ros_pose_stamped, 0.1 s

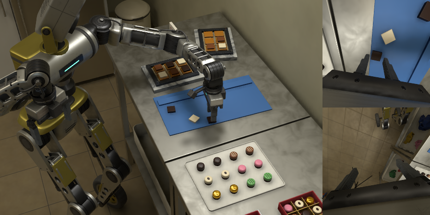R 329 -289 315, 0 0 -100, 0 100 0, 110. L 540 260 44, 0 0 -100, -73 68 0, 39. Base. Camera 1203 -876 1329, -45 57 -69, 81 59 -4
right_pose: {position: {x: 0.3288, y: -0.2891, z: 0.3147}, orientation: {x: 0.000, y: 1.000, z: 0.000, w: 0.000}}
right_gripper: {position: 0.1100}
left_pose: {position: {x: 0.5403, y: 0.2595, z: 0.0435}, orientation: {x: 0.399, y: -0.917, z: 0.000, w: 0.002}}
left_gripper: {position: 0.0394}
base: {forward: 0.0000, left: 0.0000, turn_left: 0.000}

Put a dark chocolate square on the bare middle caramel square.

right_pose: {position: {x: 0.3288, y: -0.2892, z: 0.3147}, orientation: {x: 0.000, y: 1.000, z: 0.000, w: 0.000}}
left_pose: {position: {x: 0.5403, y: 0.2595, z: 0.0360}, orientation: {x: 0.399, y: -0.917, z: 0.000, w: 0.002}}
